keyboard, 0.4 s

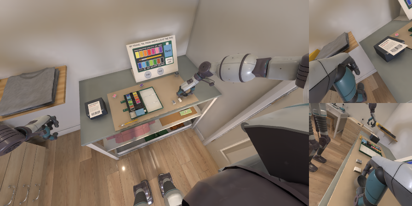R 237 712 546, 0 100 0, -98 0 -21, 22, tips 24 28 133, 25 86 135, 9 55 90. L -557 621 224, 0 100 -1, 38 -1 -92, 17, tips 24 -32 133, 26 -84 135, 8 -54 93. Camera 733, 0 83 55, 100 0 0

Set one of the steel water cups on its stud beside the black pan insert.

R> a7 r23 s2 q1 x16 thumb 1 2 -1 index 0 -2 0 middle 0 0 -3
